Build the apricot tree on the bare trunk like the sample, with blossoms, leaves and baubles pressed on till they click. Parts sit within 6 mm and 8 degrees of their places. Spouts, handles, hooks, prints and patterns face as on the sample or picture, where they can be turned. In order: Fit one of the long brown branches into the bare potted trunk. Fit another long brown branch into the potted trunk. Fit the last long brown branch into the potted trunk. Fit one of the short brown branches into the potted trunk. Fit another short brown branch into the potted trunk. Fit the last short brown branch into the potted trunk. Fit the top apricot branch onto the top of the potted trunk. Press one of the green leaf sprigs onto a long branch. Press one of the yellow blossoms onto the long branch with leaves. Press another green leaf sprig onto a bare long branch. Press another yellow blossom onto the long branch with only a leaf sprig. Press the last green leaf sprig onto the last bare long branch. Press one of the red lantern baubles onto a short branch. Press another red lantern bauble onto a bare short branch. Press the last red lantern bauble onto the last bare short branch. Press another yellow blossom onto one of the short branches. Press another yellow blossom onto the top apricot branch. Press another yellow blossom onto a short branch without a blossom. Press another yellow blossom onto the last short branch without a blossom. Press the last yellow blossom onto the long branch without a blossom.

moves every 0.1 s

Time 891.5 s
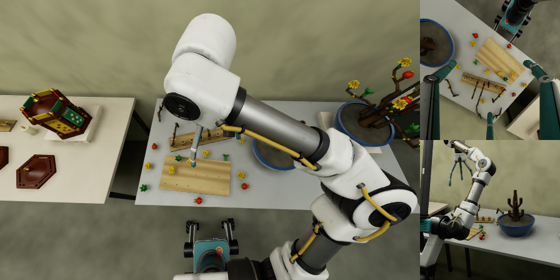C566 R499611301500600500400500495175t500404700i583548700m417548700e569574255 E497565

R499499499
R499500499
hold
Re501499502
Re502496501
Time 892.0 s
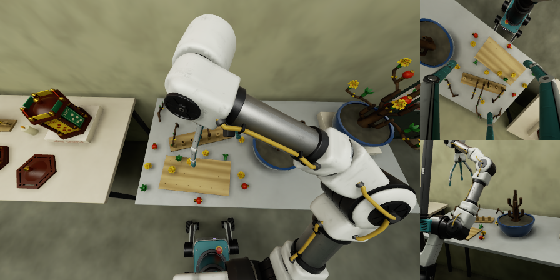C566 R499611302500600500400500495175t500404700i583548700m417548700e570574256 E497565

Re502493500
R499500499e503492500
Re503491499
Re503490499
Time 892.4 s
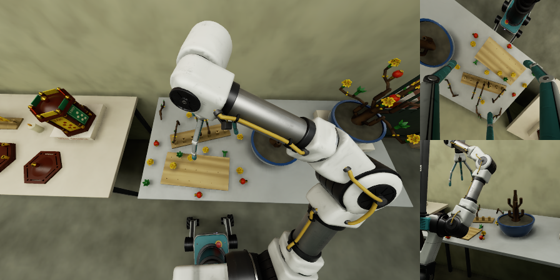C566 R498618309500600500400500495175t500404700i583548700m417548700e570577262 E497565

Re504488498
R499500499e504486498
Re504485498
Re504485498
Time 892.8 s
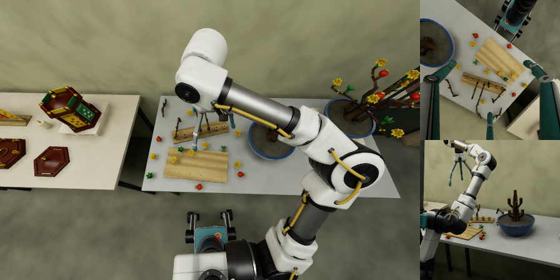C566 R498627321500600500400500495175t500404700i583548700m417548700e571581272 E497565

Re504485499
R499500499e504484498
Re504484498
Re503484498
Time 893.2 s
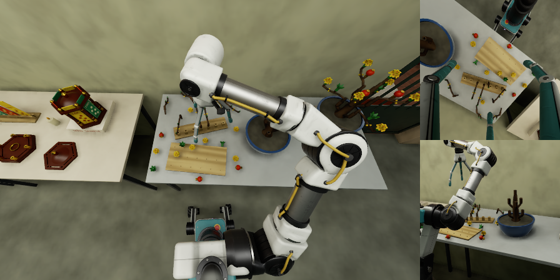C566 R497637333500600500400500495175t500404700i583548700m417548700e571585283 E497565

Re503485499
Re503484499
Re503483499
Re502482498
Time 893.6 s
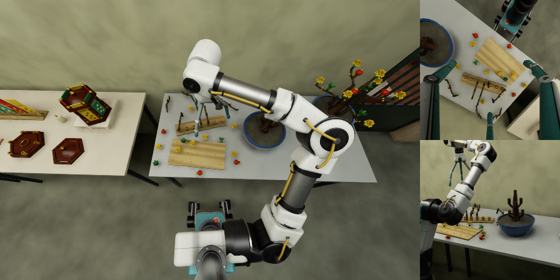C566 R496646344500600500400500495175t500404700i583548700m417548700e571589293 E497565

Re502483499
R499499499e502484499
Re502484500
Re502483500
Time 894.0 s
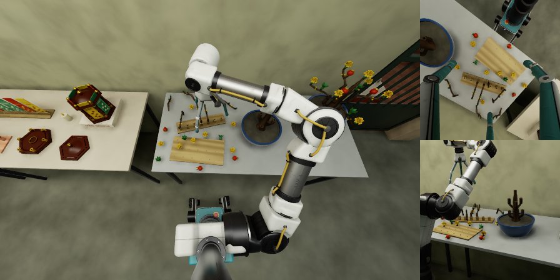C566 R496655353500600500400500495175t500404700i583548700m417548700e571591302 E497565

Re502482500
Re502482500
R499499498e501485500
Re501488501
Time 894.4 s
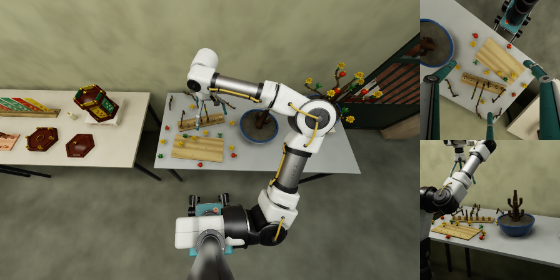C566 R496664361500600500400500495175t500404700i583548700m417548700e571594309 E497565

Re501491501
R499497499e501493501
Re501495501
hold
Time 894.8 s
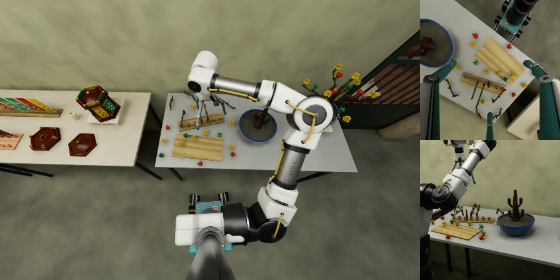C566 R495668363500600500400500495175t500404700i583548700m417548700e571595312 E497565

hold
hold
R498501500500501500500t500501500i499500500m501500500
R497504502500502500500t500507500i494497500m506497500
R496508505501505499500t500512500i490494500m510494500
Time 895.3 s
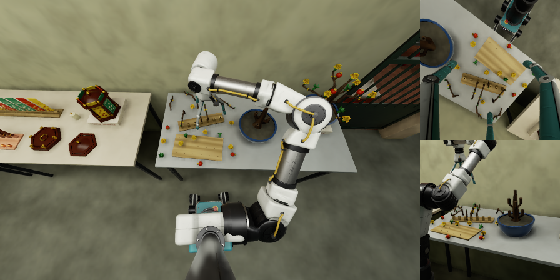C566 R495669364500600500400500496175t500406700i581547700m419547700e571595312 E497565

R496512507501508499500t500511500i490494500m510494500
R495517509501511499500t500511500i491494500m509494500
R495520511500513499500t500511500i491494500m509494500
R494522512501515499500t500511500i491495500m509495500e487505508
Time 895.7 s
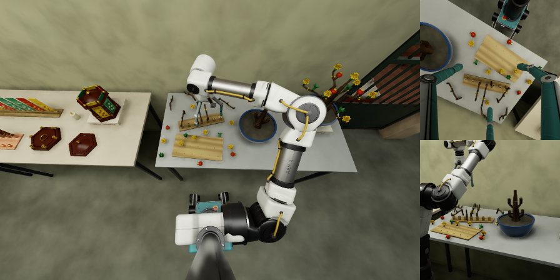C566 R494673367501600500400501505148t500420700i570540700m430540700e568597314 E497565

R494522512501516498500t500511500i490495500m510495500e486504507
R494520511501516498500t500511500i490495500m510495500e486503506
R494519510501516499500t500511500i490495500m510495500
R495519511501516499500t500511500i490494500m510494500
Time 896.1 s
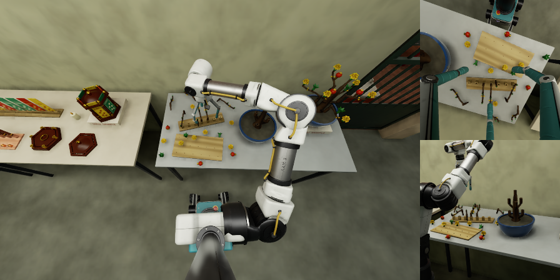C566 R493682372503600500403503526115t500437700i556532700m444532700e563598317 E497565

R495518510502516499500t500511500i490494500m510494500
R495517510502517498500t500511500i490494500m510494500
R495517509502517498500t500511500i490494500m510494500
R495517509501516499500t500512500i490494500m510494500
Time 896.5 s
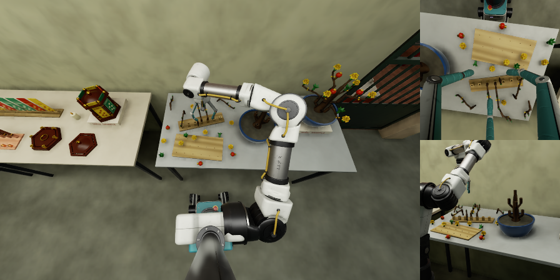C566 R491689376505600501410504544087t500451700i543525700m457525700e559600319 E497565

R496516509501516499500t500512500i490494500m510494500e487506505
R496515509502515499500t500512500i490494500m510494500e486504504
R495515508502516499500t500512500i489494500m511494500
R495515508502516499500t500511500i489494500m511494500
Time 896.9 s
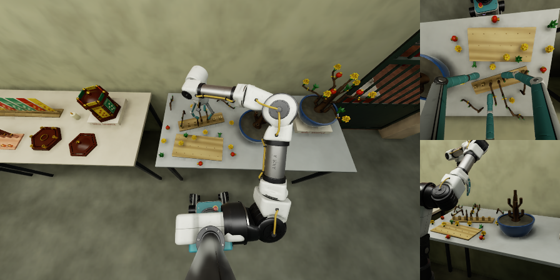C566 R490694379506600501420504560057t500466700i531518700m469518700e554601320 E497565

R495516509502517499500t500506499i493496499m507496499
R496516509502516499500t500517495i479488493m520488493
R495516508502516499500t500502500i498499500m502499500
R496515508502516499500t500510498i488493497m512493497
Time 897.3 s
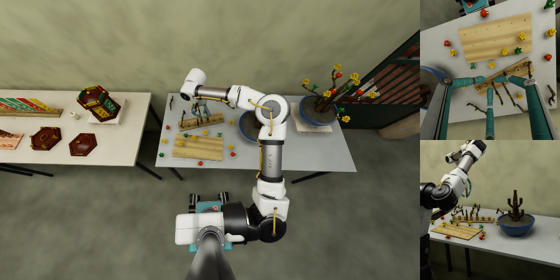C566 R489700383508600502433504574021t500481697i514508696m486508696e550604322 E497565

R495515508502516499500t500492503i509505504m491505504e484508505
R495515508502516499500i506503502m494503502
R495515508502516498500
R496515508502516498500t500498500
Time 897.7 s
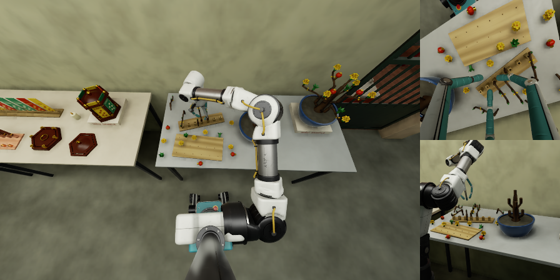C566 R488706386509600502448503585038t500474700i522513700m478513700e545607323 E497565

R496516509503516499500
R496516509503516499500
R495516509503516499500e493520509
R495516509503516499500
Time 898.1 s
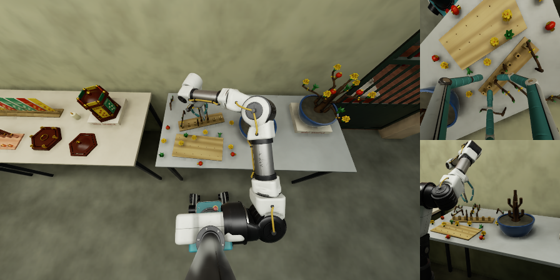C566 R487712389512599503465501594039t500474699i522513700m477513700e541611325 E497565

R495517509502515499500
R495517509503515499500
R495517509503516499500e488520507
R495518510503516499500e491524508
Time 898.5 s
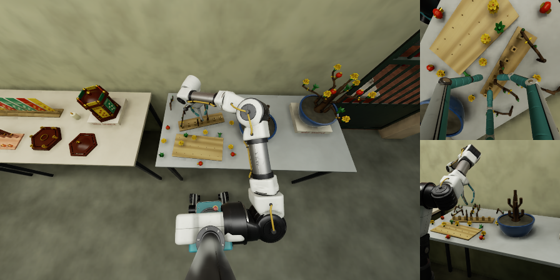C566 R486718393513599503483499598039t500474699i522513700m477513700e538616327 E497565

R495519510503516499500e489525508
R495520511503516499500
R495520511503516499500
R494521511503516499500e487528505
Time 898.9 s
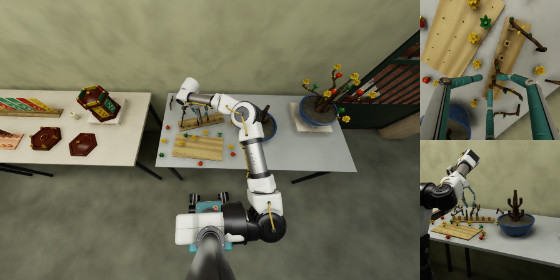C566 R485724396515599503502496600039t500474699i522513700m477513700e534624329 E497565

R495521512503515499500e489532506
R495521511503514500500
R495518510503511500500
R496514508503509499500
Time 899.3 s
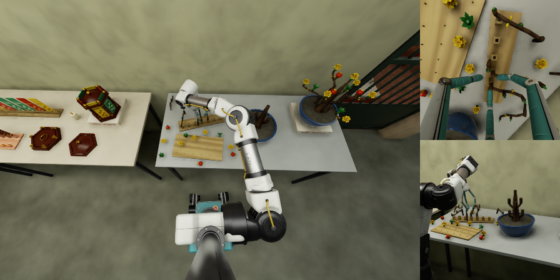C566 R483732400516599504518493598039t500474699i522513700m477513700e530633331 E497565

R497510505502506499500
R498506502e496516502
Re499509501
hold
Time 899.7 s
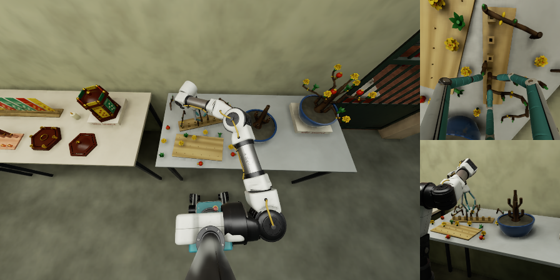C566 R483735402517598504523492597039t500474699i522513700m477513700e528637331 E497565

hold
hold
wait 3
R498498498
hold
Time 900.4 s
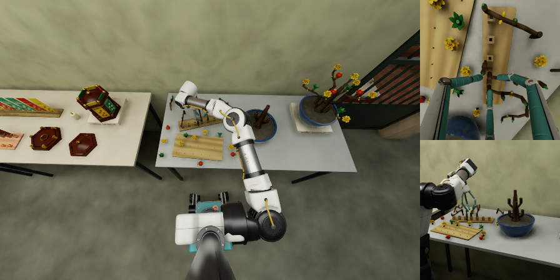C566 R483735402517598504523492597039t500474699i522513700m477513700e528637331 E497565

hold
hold
hold
R501505498
R502512498
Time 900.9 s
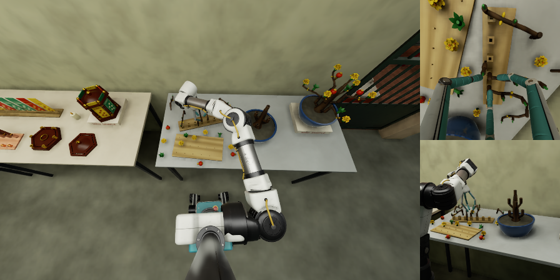C566 R483735402517598504523492597039t500474699i522513700m477513700e528637332 E497565

R503519498500499500500
R502521498t500502500i498499500m502499500
R502520498t500504499i494497498m506497498
R501517498t500502500i498499500m502499500
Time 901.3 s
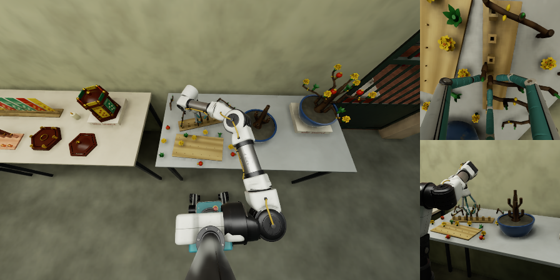C566 R484743402517598504522492597032t500476699i519511699m481511699e529641332 E497565

R500512499i499499500m501499500
R500508499t500505499i494496499m506497499
Rt500501500i499499500m501499500
Rt500503499i496498499m504498499
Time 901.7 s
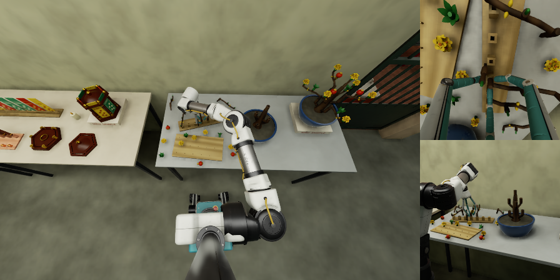C566 R484746402517598504523492597025t500479698i516509699m484509698e529643333 E497565

Rt500507498i491495497m509495497
Rt500501501i499500501m501500501
Rt500501502i499499502m501499502
Rt500500502i504503502m496503502
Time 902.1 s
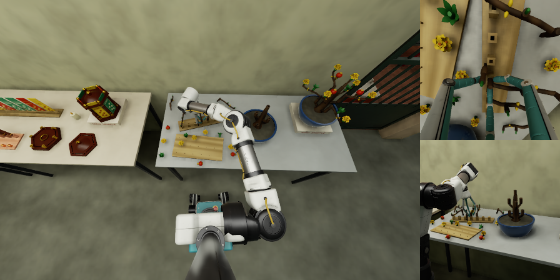C566 R484746402517598504522492597021t500481699i514508699m486508699e529643333 E497565

Rt500504500
Rt500506500m498501500
Rt500505500
Rt500505500
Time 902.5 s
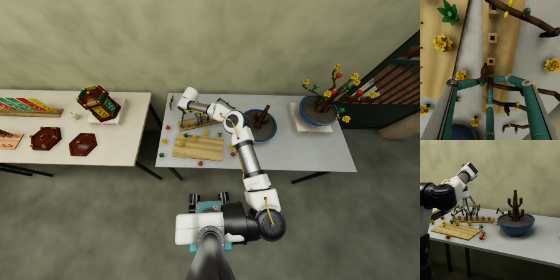C566 R484746402517598504522492597020t500488700i516509700m484509700e529643333 E497565

Rt500502499i498498499m502498499
Rt500506497i491494497m509495497
Rt500511495i485491494m515491494
Rt500514495i482490493m518490493
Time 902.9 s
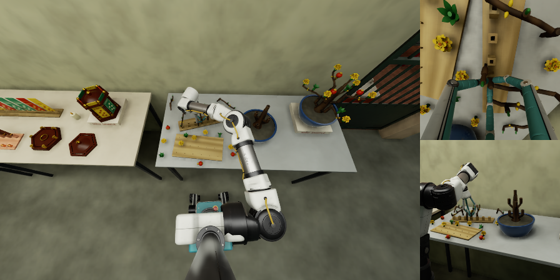C566 R484746402517598504522492597010t500491698i511506698m489506698e529643333 E497565

Rm515492494
Rt500507498i490494497m509495497
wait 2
R499491499i490494496
R500483498
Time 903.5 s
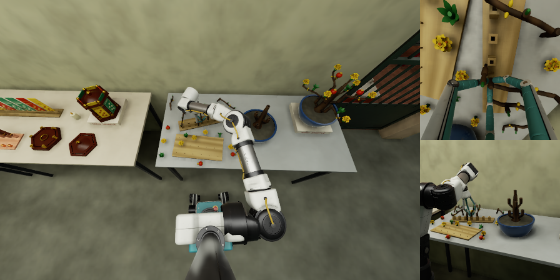C566 R484745402517598504522492597010t500491698i511506698m489506698e529643332 E497565

R504471494500499500500
R510465487499496501500
R524465472498487501500
R536469458497477502500
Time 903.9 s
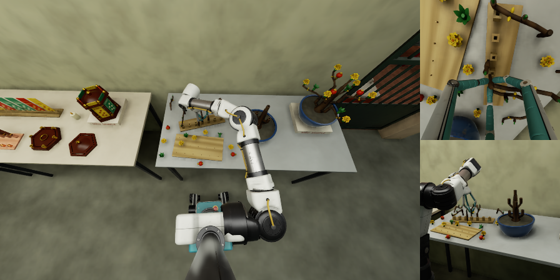C566 R487735399516599505518492598010t500491698i511506698m489506698e537634332 E497565

R546476447496468502500
R549480443495463503500t500508497i489493495m510495496e580465486
R549484445495460503500t500509497i487492495m512494496e578473481
R548485449495459503500t500511496i485491494m514493494e573480478
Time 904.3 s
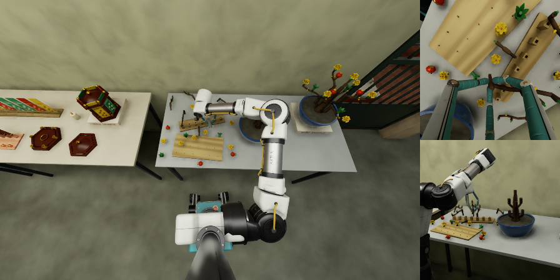C566 R502728382511599506478496597010t500491698i511506698m489506698e564620328 E497565

R549485455496459503500i485490493m515492494
R550483461496459502500
R552480469497459502500
R553478476498458502500e566501465
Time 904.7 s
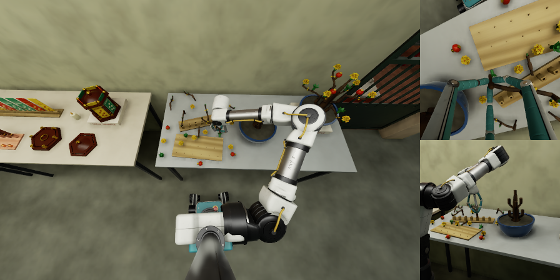C566 R519723368504600506435498576009t500492698i511506698m489506698e588616319 E497565

R555476484499458502500e563504462
R557474491500458502500e559507460
R557472498500458502500e554510460
R557471504501458502500e547512462
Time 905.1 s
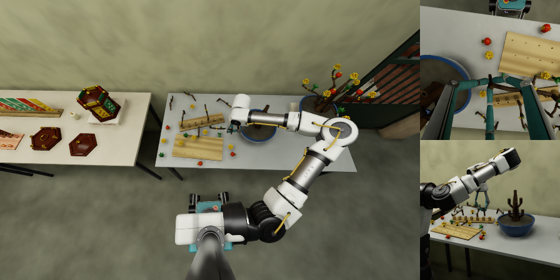C566 R537715365498600507407495537009t500492698i511506698m489506698e609618305 E497565

R557471509502458501500e541515465
R558470513503458501500e535516468
R561468517503459501500e530515470
R563469519503460502500e525513473
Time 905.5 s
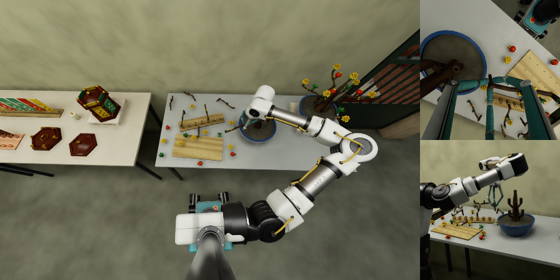C566 R557705369492599507401493489009t500492698i511506698m489506698e621623294 E497565

R560472518504465501500e519512479
R553479516504471501500e514511485
R539492511503479500500e509511492
R525502507502485500500t500508497i487492494m512494495e506509495
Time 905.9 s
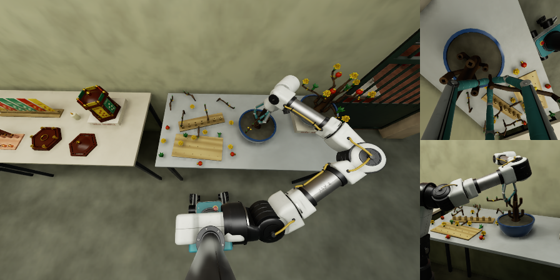C566 R575698375487599507411492455009t500492698i511506698m489506698e626626288 E497565

R511505503t500506498i490494496m509496497
R504503501
R500499500501499499500
hold
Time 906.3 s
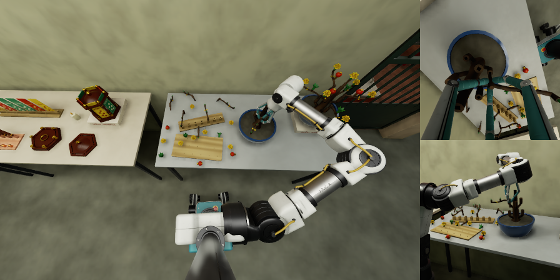C566 R578699376487599507415492448010t500491698i511506698m489506698e627627287 E497565

hold
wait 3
R498498498
hold
hold
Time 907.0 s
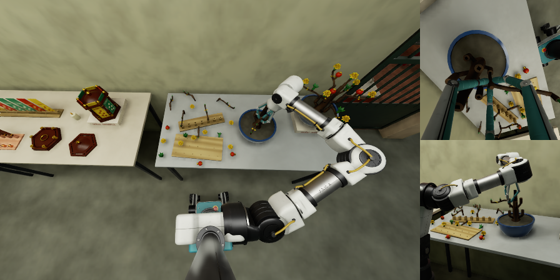C566 R578699376487599508415493448010t500491698i511506698m489506698e627627287 E497565

hold
R499503501497499502500
R499507503495497503500
R498511504494497503500
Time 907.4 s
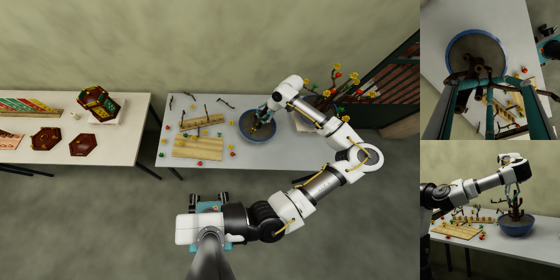C566 R578701377485599504416489447010t500491698i511506698m489506698e626627289 E497565

R498511503495497503500
R498509501
R499507499
R499506499
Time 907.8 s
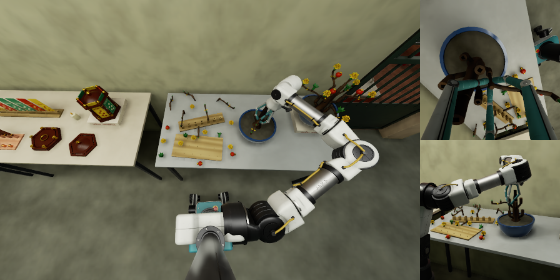C566 R577704377483598500417486446010t500491698i511506698m489506698e625628291 E497565

R499507499
R499507499
R499507499
hold
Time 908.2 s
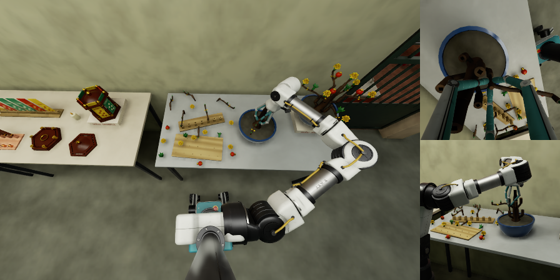C566 R577707377483598501417486446010t500491698i511506698m489506698e625629292 E497565

R499503498t500507498i488492495m512494496
Rt500509498i486491494m514492495
Rt500510497i484490493m515491494
hold
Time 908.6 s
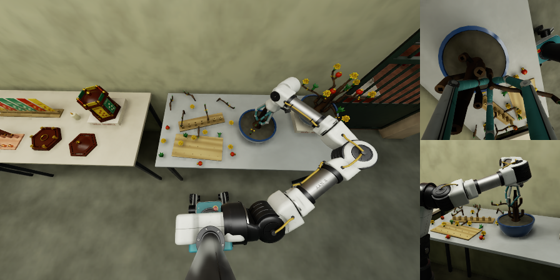C566 R577707378483598501417486446009t500492698i511506698m489506698e625630292 E497565

hold
R499506498t500513495i481488491m519490492
R499511498t500514494i480487490m520490491
R499515498m521489491
